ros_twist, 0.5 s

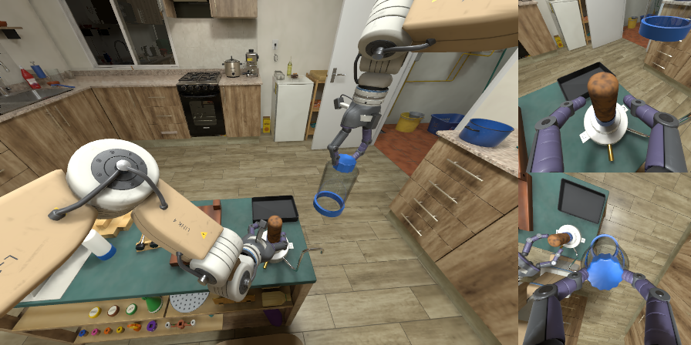R 464 -276 384, 0 0 -100, 25 -97 0, 44, tips 0 -30 145, 0 30 146. L 409 -80 154, 72 -49 -50, -56 -83 0, 56, tips 0 37 146, 0 -36 147. Base. Camera 106 -10 651, 77 -7 -64, -9 -100 0

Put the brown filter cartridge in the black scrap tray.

right_twist: {linear: {x: 0.000, y: 0.000, z: 0.000}, angular: {x: 0.00, y: 0.00, z: 0.00}}
right_gripper: {position: 0.029}
right_thumb: {thumb_x: 0.000, thumb_y: 0.000, thumb_z: 0.000}
right_index: {index_x: 0.000, index_y: 0.000, index_z: 0.000}
left_twist: {linear: {x: 0.025, y: -0.018, z: -0.008}, angular: {x: 0.00, y: 0.00, z: 0.00}}
left_gripper: {position: 0.029}
left_thumb: {thumb_x: 0.000, thumb_y: -0.016, thumb_z: 0.000}
left_index: {index_x: 0.000, index_y: 0.014, index_z: 0.000}
cmd_vel: {linear: {x: 0.000, y: 0.000}, angular: {z: 0.000}}
